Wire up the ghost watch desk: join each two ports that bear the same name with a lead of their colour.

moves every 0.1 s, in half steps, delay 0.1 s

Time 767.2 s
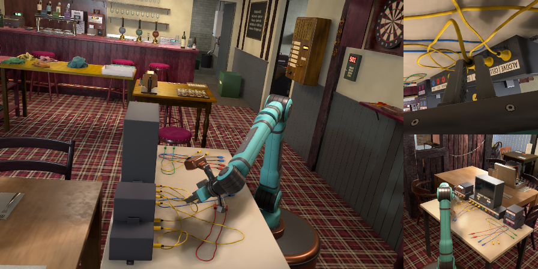C519 R505681552437567539448501414012

R445498346498442500500
R447498346498442502500
R449498347499442506500
R452502351498442511500
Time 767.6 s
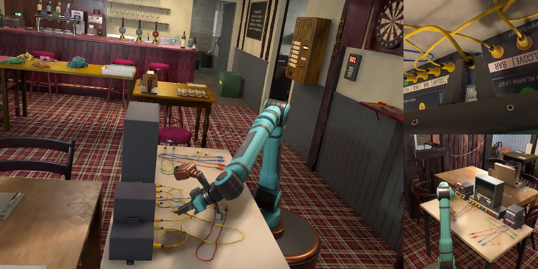C519 R497681529428567519475501403012

R456514360499446515500
R461526375498452519500
R470540408497464517500
R477548441499476513500
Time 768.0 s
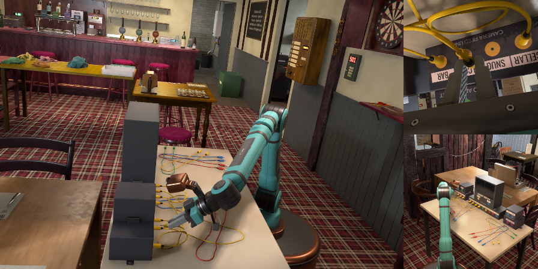C519 R491683510422563501499501400012

R486538472
R492524490499494504500
hold
hold
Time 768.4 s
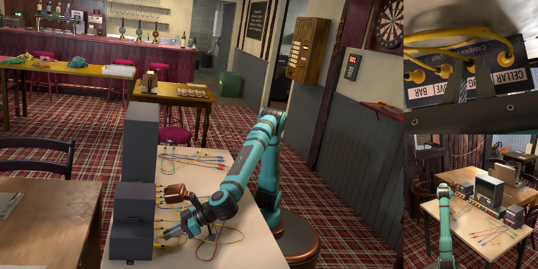C519 R488689503419559493509501400012

hold
hold
R496496501
R490496500500498500500
R486496501
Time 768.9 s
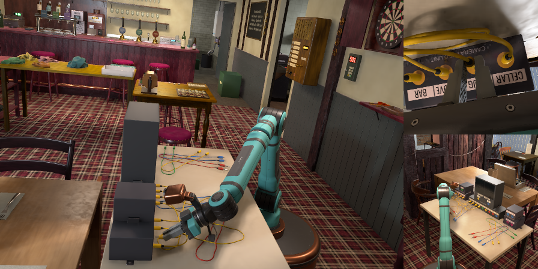C519 R488689502419558492510500400012

R482496500
R480496500
R477496499
hold
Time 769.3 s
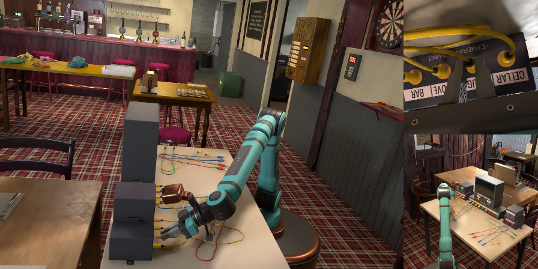C519 R486689502419558492510500401012

hold
hold
R488498501499500504500
R482498500
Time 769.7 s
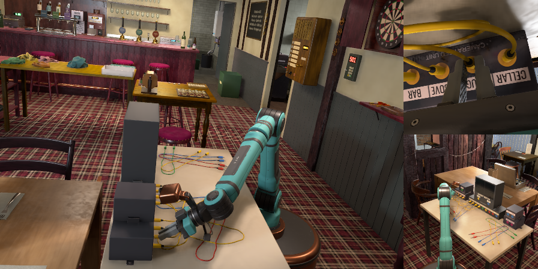C519 R484689502419558492510500400012

R477498499
R479498498499500504500
hold
hold
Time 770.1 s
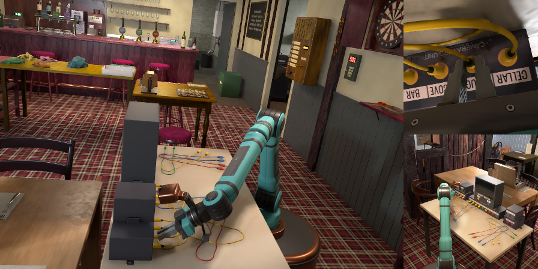C519 R483689502419558493509501400012

R485498499
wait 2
R496498501498500502500
R507498503500500500500
hold
R507498503
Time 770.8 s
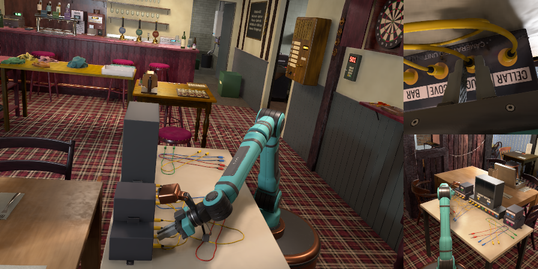C519 R483689502419558493509501400012

hold
hold
R503498503500502500519
R501498504
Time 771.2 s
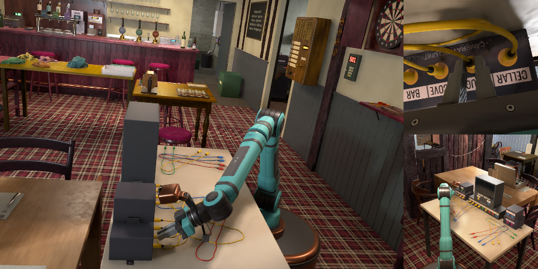C519 R483689502419557493509501400013

hold
R501494504
R512480510501504496500
R528464516501508494500
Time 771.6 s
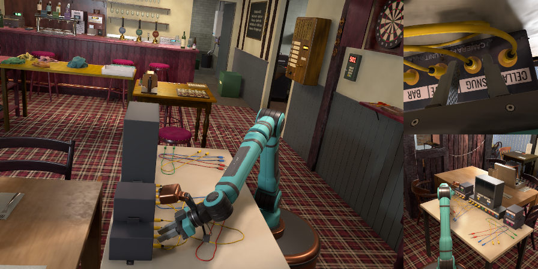C519 R483689502419558493509501400031

R542450534501518487500
R552450550500530482500
R557458566498542480500
R561472575498548482500
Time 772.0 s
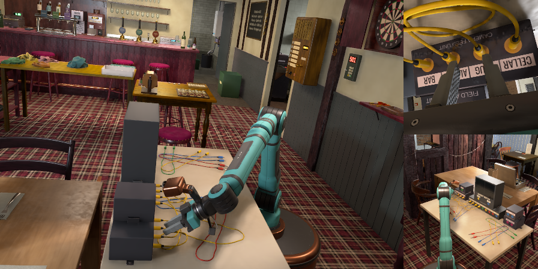C519 R489683507422563501499501400031

R564484580499552484500
R565494584499554488500
R566498588498556490500
R568500588498556492500
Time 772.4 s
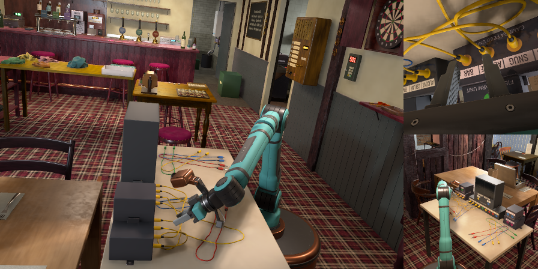C519 R498681518430569519474500404031

R568500588498558492500
R568502588498558492500
R568502588497558495500
R568500588497556495500
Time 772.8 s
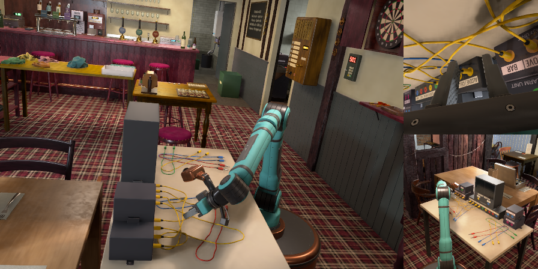C519 R508681531441572537447500415031

R570500587497556495500
R570500587497556495500
R570502587495556495500
R570502587495556495500
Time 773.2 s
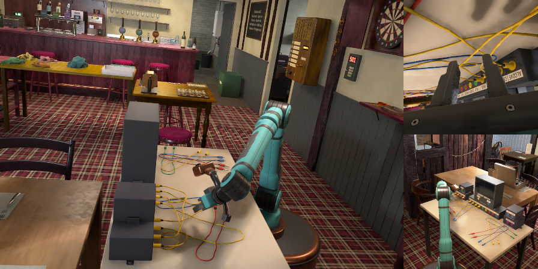C519 R518682543455574550425500433031

R570502587493556495500
R569502585495558495500
R567502586495556495500
R565500582495554497500
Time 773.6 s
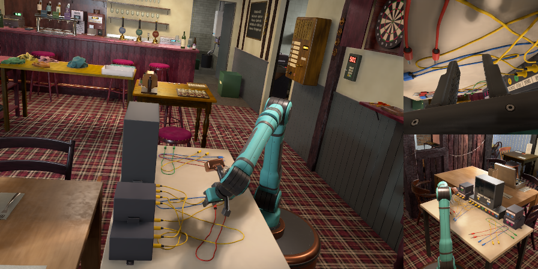C519 R527683554470576557411500454031

R556500570495546497500
R547500555496538499500
R530500536
hold
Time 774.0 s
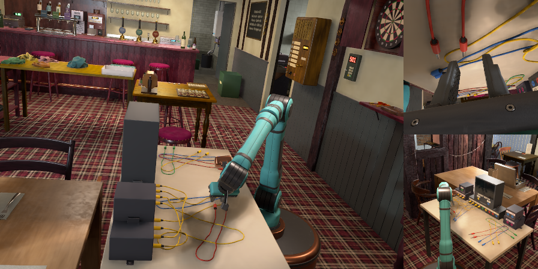C519 R536683565486578560403500477031

hold
hold
R503498503500502500500
hold
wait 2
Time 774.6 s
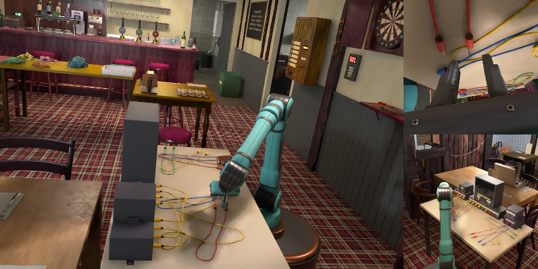C519 R538683567490579561401500483031

R499504506504500501500
R497512513513500501500
R495524524521500504500
R494532530530500506500
R495540536534500507500
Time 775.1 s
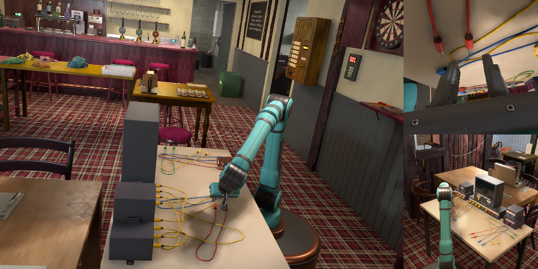C519 R537685568489576564401500483031

R495546534536500507500
R497548525531502503500
R497542517523502503500
R500530508
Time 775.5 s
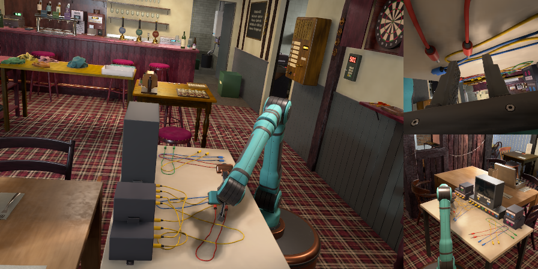C519 R536691573487565575401500484031

hold
hold
hold
hold
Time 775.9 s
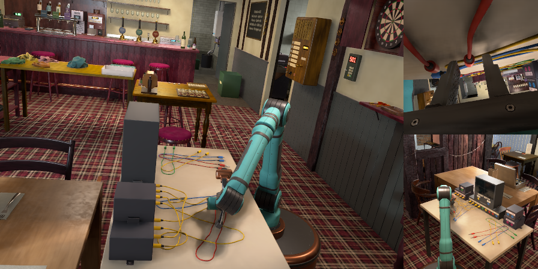C519 R536695574487558580401500484031

R502498502500500500469
hold
hold
R500498502
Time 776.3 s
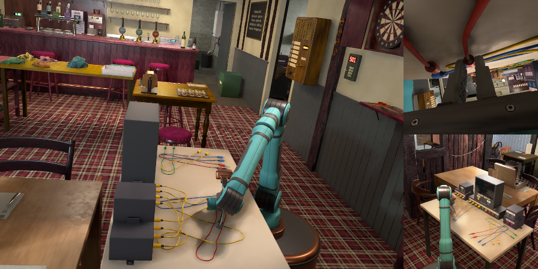C519 R536696574487558580401500484012

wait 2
R495478507498496500500
R489456515494490499500
R474432530487478499500
R459420546483468496500
R443430559483458496500
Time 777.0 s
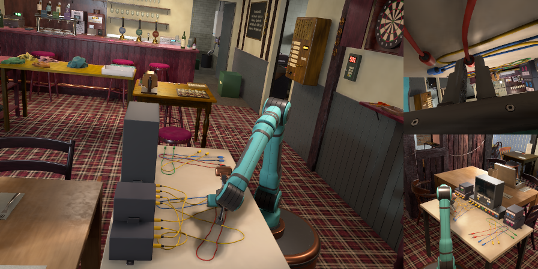C519 R535691575485560579402500481012

R435446569487450495500
R430466572491446498500
R428480573496444499500
R426490575498442500500
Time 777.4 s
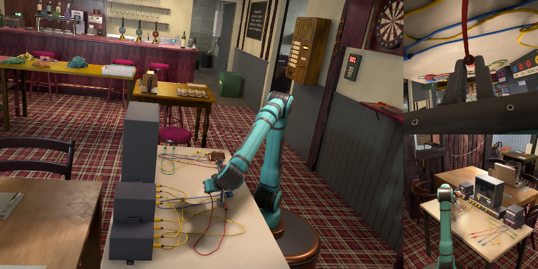C519 R526682584470567568409501459012

R426494575498442502500
R424496576498442502500
R426496575498442502500
R426498573500442502500
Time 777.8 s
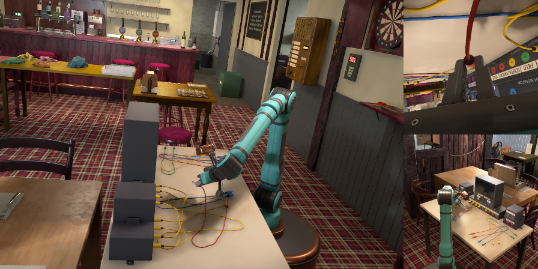C519 R515681595452567556425501434012

R428498573500442502500
R428498573500442502500
R428498575500444502500
R428496575500444502500
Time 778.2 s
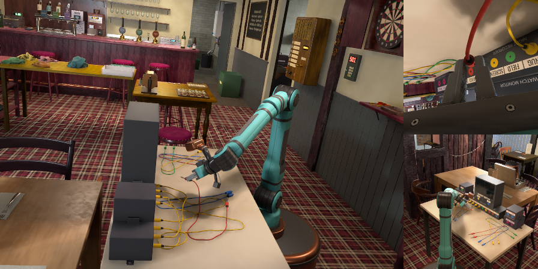C519 R503681606437567540447501415012

R428496575498444500500
R428496573498442500500
R428498575498442502500
R430498574499442506500
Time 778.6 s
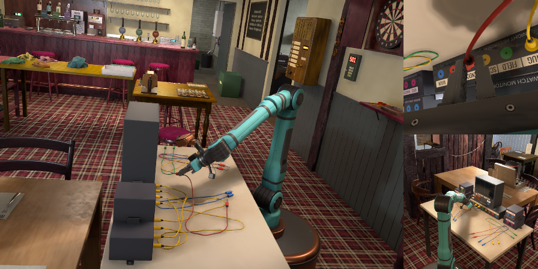C519 R492681617429568520473501404012

R432502574500444508500
R437508569499448515500
R444518563498452519500
R457532548497464517500
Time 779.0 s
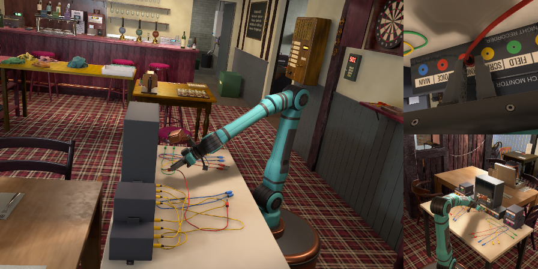C519 R482682627424566498502500400012

R470544531499476513500
R483536516
hold
hold
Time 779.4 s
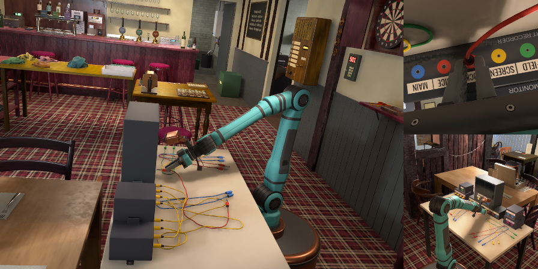C519 R476686633421560486518500402012

hold
hold
hold
R496498501500502500500
R492498500
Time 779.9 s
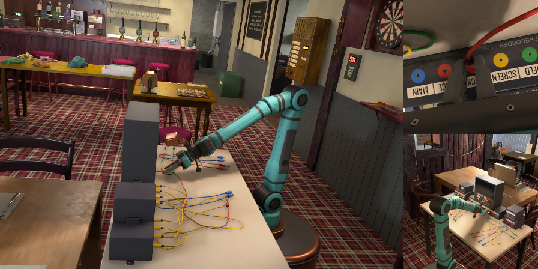C519 R475688633421559485519500402012

R485498499
R483498497500502500500
R479498498500502502500
R479498498
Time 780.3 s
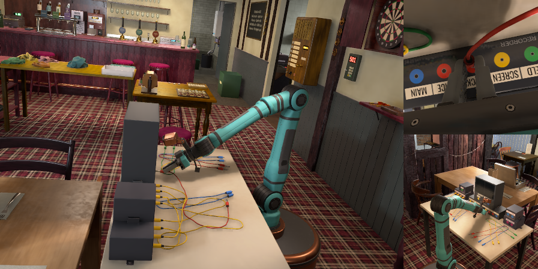C519 R473689633421559486518500402012

R484498499
hold
hold
hold
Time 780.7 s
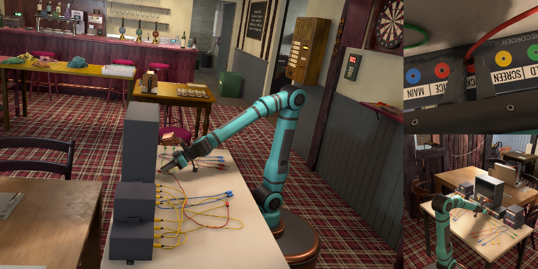C519 R471689633420559486517501402012

R492498500
R485496499498502502500
R477496499
R475496497
R473496498499500504500
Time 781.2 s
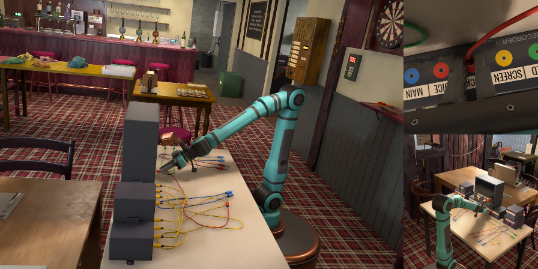C519 R469689633420559486517500401012

R471496496499500506500
R471496496
R477496497499500506500
hold
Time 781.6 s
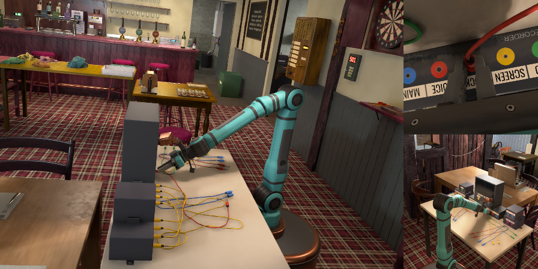C519 R467689632419557487516500401012

hold
hold
hold
hold
R498498500
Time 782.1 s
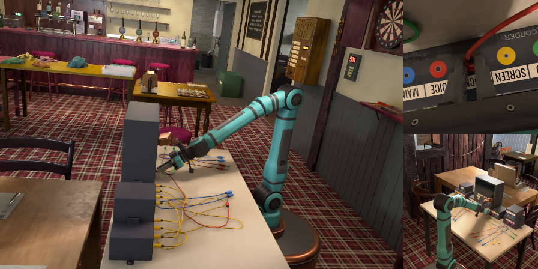C519 R466689632419557487516500401012

R504498501500500500500
R507498503
hold
hold
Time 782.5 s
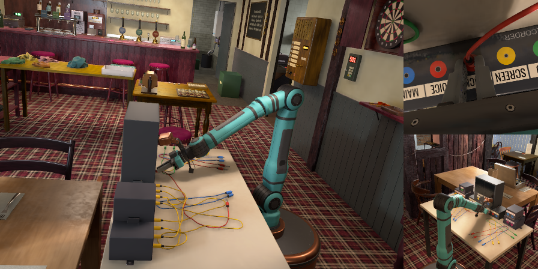C519 R466689632419557487516500401012

hold
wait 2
R504498501500500500519
hold
hold
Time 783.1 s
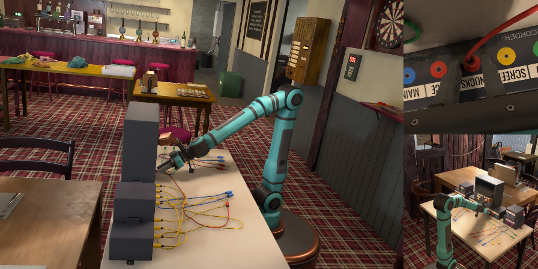C519 R467689632419557487516500401031

R500496502
R514482507502504498500
R528464516501510494500
R541454530501520487500
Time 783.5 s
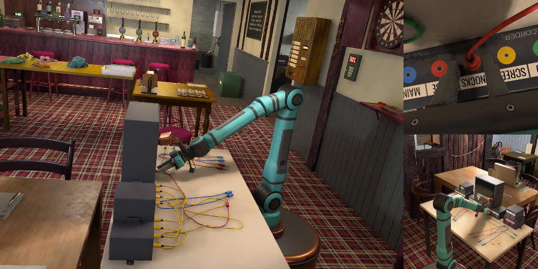C519 R467688633419557488515500401031

R548454545502530481500
R551466557501540477500
R551478565500546480500
R550488571499552484500
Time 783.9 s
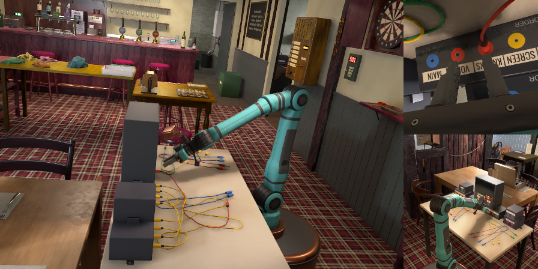C519 R474682639423564500500500400031

R549494575498554490500
R549498577498556492500
R547498578499556494500
R547498578501558496500
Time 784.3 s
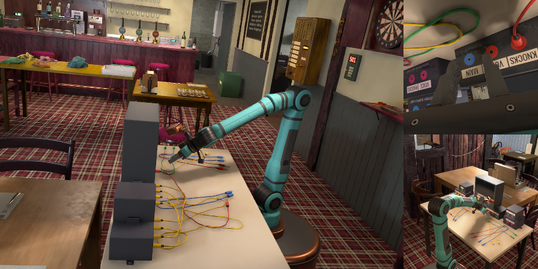C519 R481681650430569519473499404031

R547498578499558496500
R547500578499558496500
R549500577499558496500
R547500578499556496500
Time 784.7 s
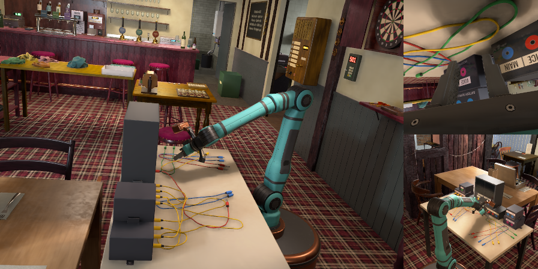C519 R487681660439571535450500414031

R547500578499556496500
R547500578499556496500
R549500577498558498500
R549500577498558498500
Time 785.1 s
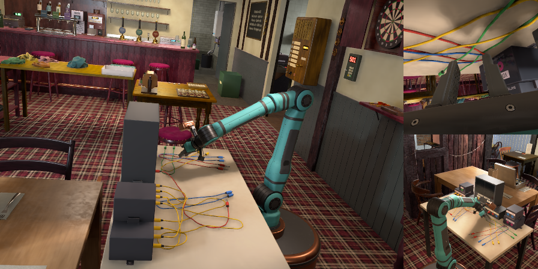C519 R495682673455573552425500434031

R549500577498558498500
R549500577498558498500
R549500575498558498500
R549500575498558498500
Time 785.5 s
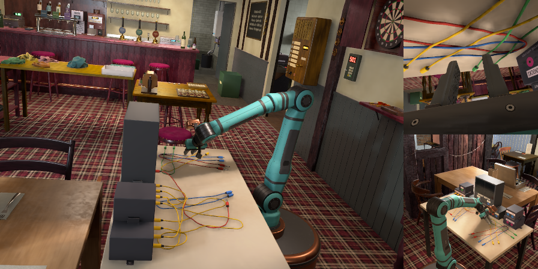C519 R501682682470574560411500455031

R549500575498556498500
R549500577498556498500
R551500577496556499500
R551500575496558499500
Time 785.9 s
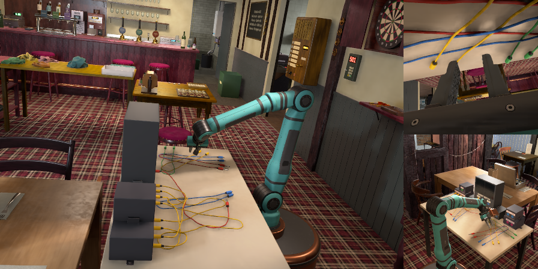C519 R509682693488575565402500483031

R551500575496558499500
R548500573496556501500
R548500573498556500500
R550500571498556500500
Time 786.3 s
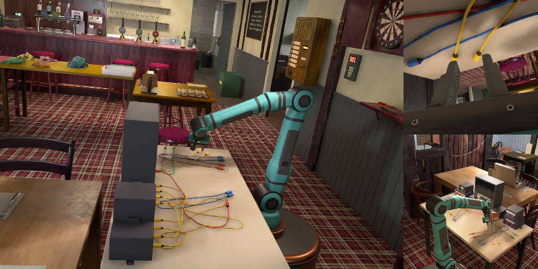C519 R517683706510577562401500515031

R548500570498554500500
R541500559498546500500
R534498546498536500500
R523498530
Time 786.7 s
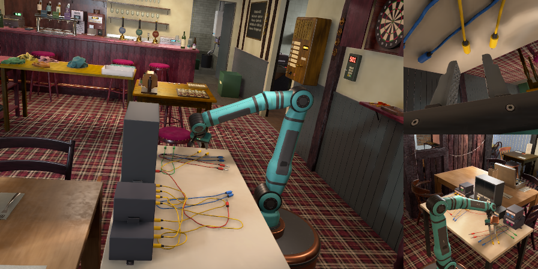C519 R524683716526578556409500541031

R514498516500512500500
hold
hold
hold
